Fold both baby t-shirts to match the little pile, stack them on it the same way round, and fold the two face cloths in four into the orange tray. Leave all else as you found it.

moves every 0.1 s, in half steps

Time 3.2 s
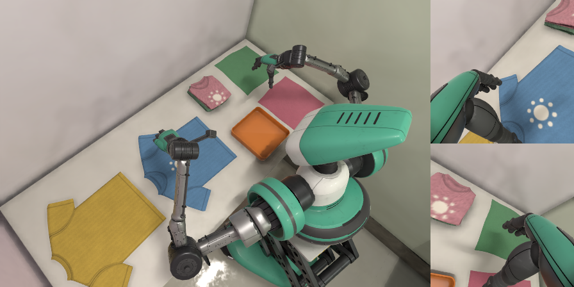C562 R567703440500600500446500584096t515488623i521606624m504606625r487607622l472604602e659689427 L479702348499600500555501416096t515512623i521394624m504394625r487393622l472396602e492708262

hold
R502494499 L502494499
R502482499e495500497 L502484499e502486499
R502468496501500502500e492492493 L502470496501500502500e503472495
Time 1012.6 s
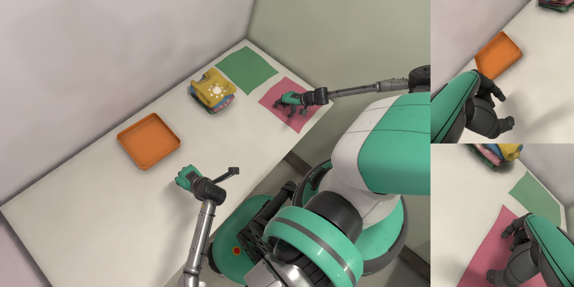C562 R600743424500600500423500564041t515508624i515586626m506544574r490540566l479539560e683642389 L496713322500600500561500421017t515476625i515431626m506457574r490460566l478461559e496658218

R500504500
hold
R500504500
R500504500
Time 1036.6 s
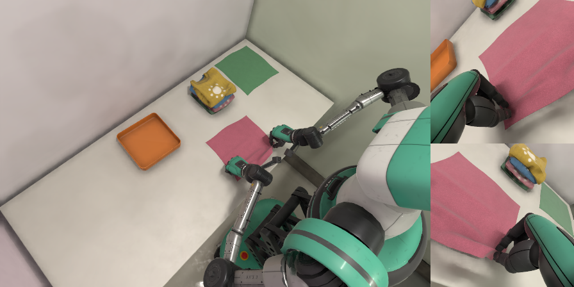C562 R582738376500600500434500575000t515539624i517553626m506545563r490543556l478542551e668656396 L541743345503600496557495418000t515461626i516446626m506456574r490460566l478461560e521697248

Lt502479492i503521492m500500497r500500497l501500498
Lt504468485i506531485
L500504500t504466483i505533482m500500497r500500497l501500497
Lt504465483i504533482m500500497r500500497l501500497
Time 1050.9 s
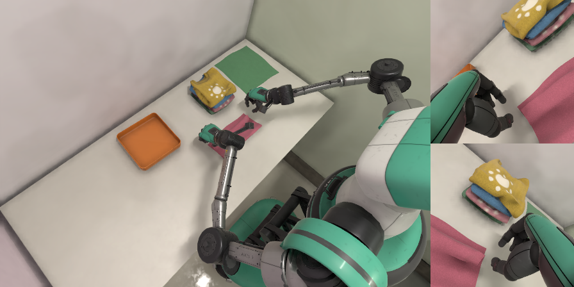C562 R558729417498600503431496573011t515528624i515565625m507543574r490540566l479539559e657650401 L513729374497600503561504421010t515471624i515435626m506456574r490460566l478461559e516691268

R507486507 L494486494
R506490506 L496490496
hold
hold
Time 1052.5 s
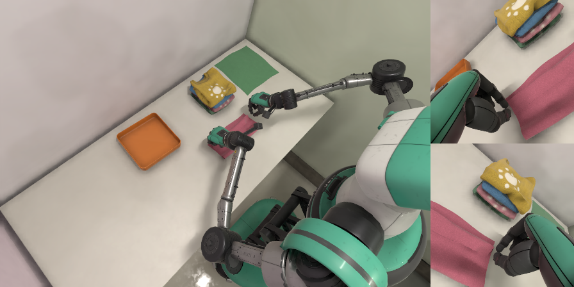C562 R561730410499600501429499571000t515539623i517553624m507544574r490540565l479539559e659651401 L523730371501600500563499423000t515462623i516446624m506456574r490460566l479461559e519693269

R497514486t500501500i500499500 L516512501499498499500t501490496i502510496m500500497r500500497l501500497
R497514486499498499500t501504499i501495499m500500498r500500498l500501499 L514514503t501490497m500500497
R497516486t501509497i502491496m500500497r500500497l501500497 L514514503t501495499i501505499m500500497r500500497l501499497
R497518486t499498501i499504501m500500501r500500501l501500500 L514518503t500501501i500499501m500500497r500500497
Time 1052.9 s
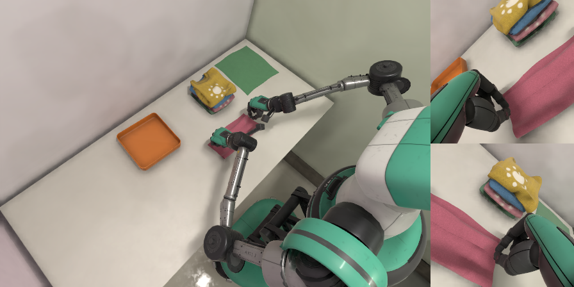C562 R560733407500600500428500570000t516540623i517551624m507544572r490540564l479539558e658652401 L526733372501600499564498423000t515459623i517448624m506456570r490460562l479460556e521694270

R496522487r500500502l500500501 L514522503m500500497l500500498
R496522490t500497501l500500502e486506500 L511522503t500503501i499495501m500500505r500499504l500501504e504500504
R496522493e487504502 L507520504i499496501l500501505
R494520500 L500520506m500500502
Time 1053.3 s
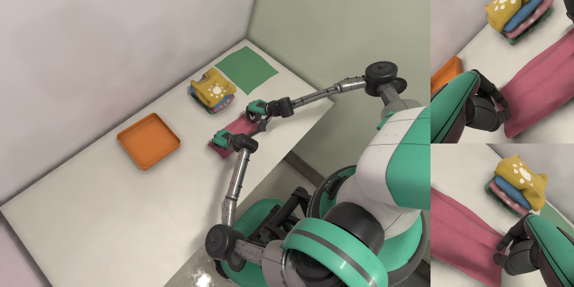C562 R559738405500600500428500570000t515537624i516556626m507544575r490540566l479539559e655654401 L527738373501600499564498423000t515462624i516444625m506456574r490459565l479461559e522695271

R493522504 L496520507m500500501r500500502
R489516512 L489516512m500500501
R486512514 L486512514
R485506516 L483506514
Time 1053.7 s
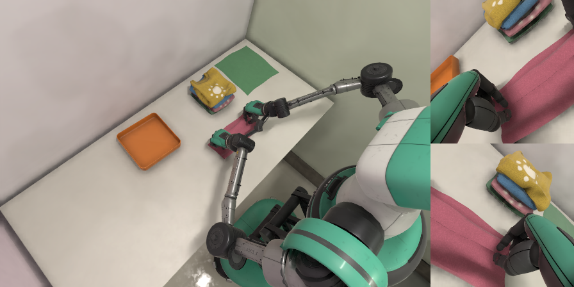C562 R556741407500600500428500570000t515537624i516556626m507544575r490540566l479539559e652656401 L525741375501600499564498423000t515463624i516444626m506456574r490460566l479461560e523695272

R486502514 L486502514
R486498514 L485498516500500500500
R485498516 L485498516
R483498517 L483498517
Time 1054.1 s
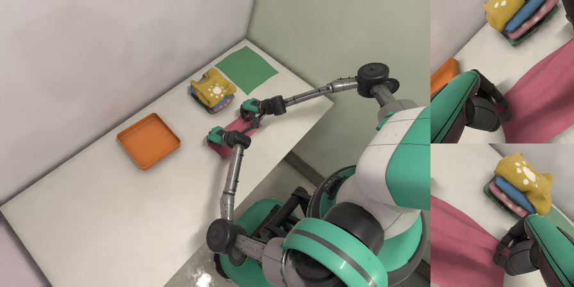C562 R553741410500600500428500570000t515537624i516556626m507544575r490540566l479539559e649656401 L522741378502600499564498423000t515463624i516444626m506456574r490460566l479461560e523694275

R482498519 L482500516
R483498517 L485500516
R485498516 L486498514
R490498513 L488498513
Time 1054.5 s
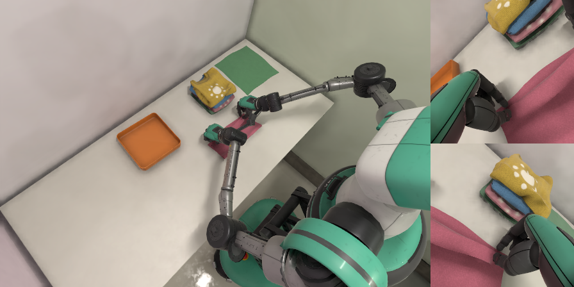C562 R550741414500600500428500570000t515537624i516556626m507544575r490540566l479539559e646656401 L519741381502600499564498423000t515463624i516444626m506456574r490460566l479461560e523693277

R492498509 L490498510
R494500506 L494500506
hold
hold
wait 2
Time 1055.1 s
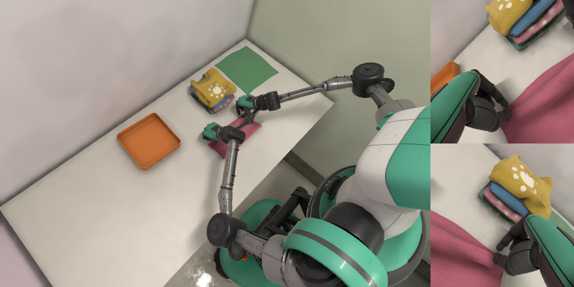C562 R549741415500600500428500570000t515537624i516556626m507544575r490540566l479539559e645657401 L518741382502600499564498423000t515463624i516444626m506456574r490460566l479461560e523692279

R500494497 L501496499499500499500
R501488496497500497500 L503492497
R501480493496500496500 L506486497497500497500
R503480491494500494500e496482504 L507484496494500497500
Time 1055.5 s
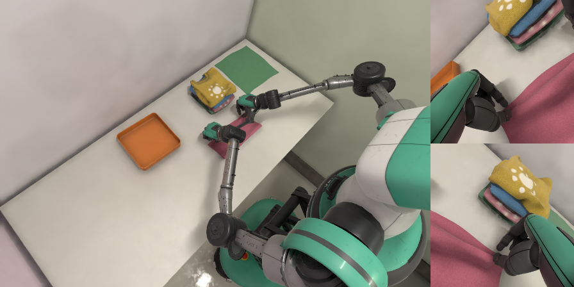C562 R549739413502600498428503570000t515537624i516556626m507544575r490540566l479539559e645656401 L518739382503600497564496423000t515463624i516444626m506456574r490460566l479461560e523692279

R503482489494500494500 L511486494494502497500
R504488487496500493500 L513492493
R510494484 L515498487497500497500
R512498481 L519498483
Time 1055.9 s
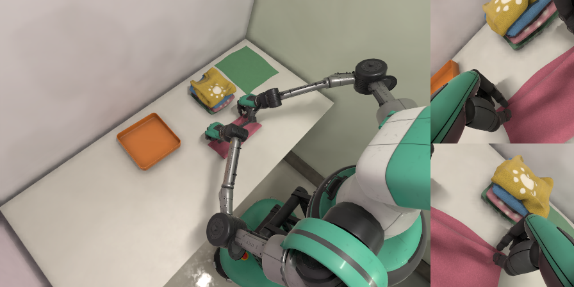C562 R551737411505600496429507570000t515537624i516557626m507544575r490540566l479539559e645653402 L521738380505600495563493423000t515463624i516444626m506456574r490460566l479461560e523692279

R517502480 L522500480
R515502478 L524500478
R515502481 L521502478
R512504481 L517502483e496502487
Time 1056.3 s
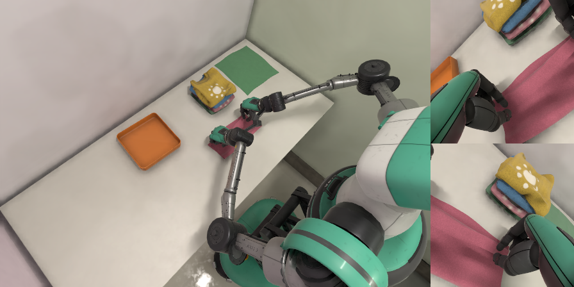C562 R554737407505600496429507570000t515537624i516557626m507544575r490540566l479539559e648654402 L526738376505600495564493423000t515463624i516444626m506456574r490460566l479461560e523694275

R511506486 L512504487
R510510490 L508506491
R507514496 L506512494
R504518496 L503516497
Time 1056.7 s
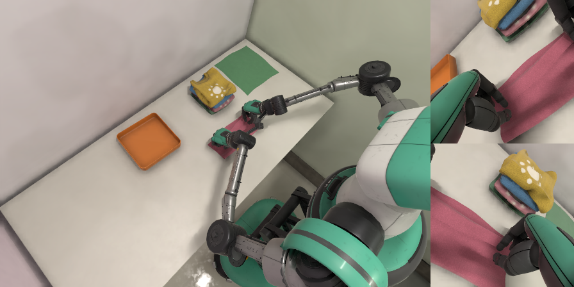C562 R556740405505600496429507570000t515537624i516557626m507544575r490540566l479539559e649654401 L528740374505600494564493423000t515463624i516444626m506456574r490460566l479461560e523694274

R503518497 L501516499
R501516499 L500514500
hold
hold
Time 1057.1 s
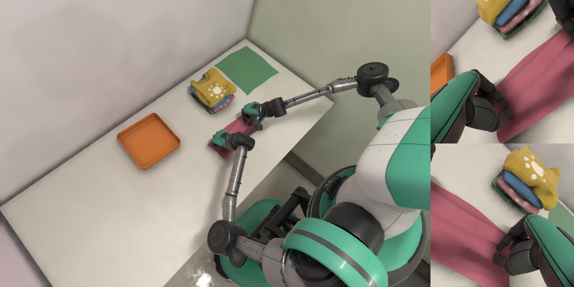C562 R556742405505600496429507570000t515537624i516557626m507544575r490540566l479539559e649656401 L528742374505600494563493423000t515463624i516444626m506456574r490460566l479461560e524695274

hold
R499500501 L499500501
R496500504 L497500503
R492502506499502501500 L494500506
R490500507 L492500509501500501500
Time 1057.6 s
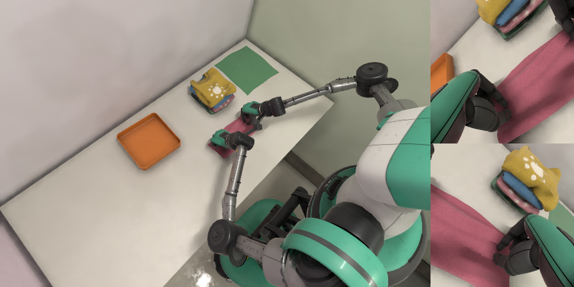C562 R555743406505600495429507570000t515537624i516557626m507544575r490540566l479539559e648656401 L527743375505600494564493423000t515463624i516444626m506456574r490460566l479461560e524694274

R490500510 L490500510
R490498513 L489498512
R489500512 L489498512
R489498512 L489498512
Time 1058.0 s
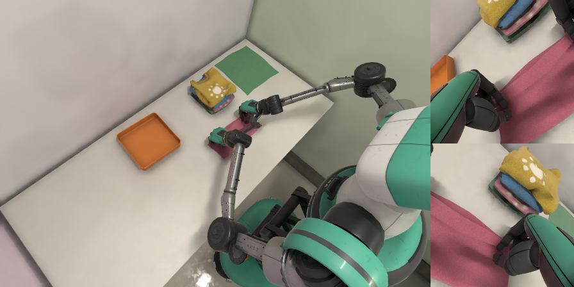C562 R553743408505600495429507570000t515537624i516556626m507544575r490540566l479539559e646656401 L524742377504600495564493423000t515463624i516444626m506456574r490460566l479461560e524694276

R489498512 L489500512
R489498512 L489500512
R489500512 L489500512
R489500512e486494503 L489498512
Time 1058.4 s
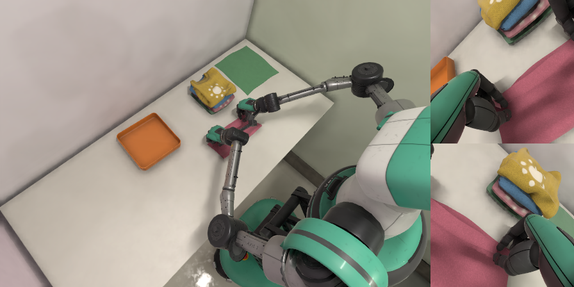C562 R550743410505600495429507570000t515537624i516557626m507544575r490540566l479539559e644657401 L522743380504600495564493423000t515463624i516444626m506456574r490460566l479461560e524693278

R490498510 L489498512
R492498509 L490500510
R493498507 L492498509
R494500506 L494498506
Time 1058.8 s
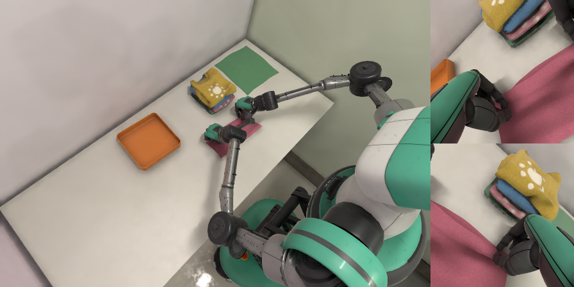C562 R549743412505600495429507570000t515537624i516557626m507544575r490540566l479539559e642656401 L520742382504600495563493423000t515463624i516444626m506456574r490460566l479461560e524692280

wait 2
L500500500
hold
L500500500
R501500499503500503500 L499498501
R503502500506498506500 L496498504
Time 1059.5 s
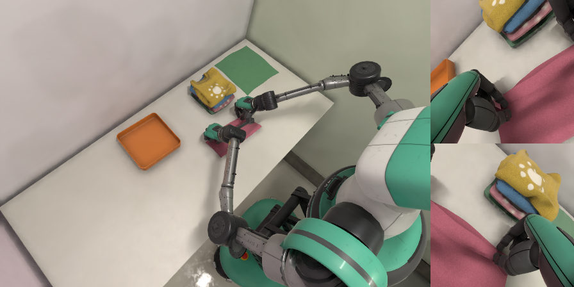C562 R548743412504600496429506570000t515537624i516557626m507544575r490540566l479539559e642656401 L520743382504600495564493423000t515463624i516444626m506456574r490460566l479461560e524692280

R503502500510498507500 L494498506
R501502501510500507500 L493498507
R499500501507500507500 L492498509
R496500501504500504500 L490498510501500501500
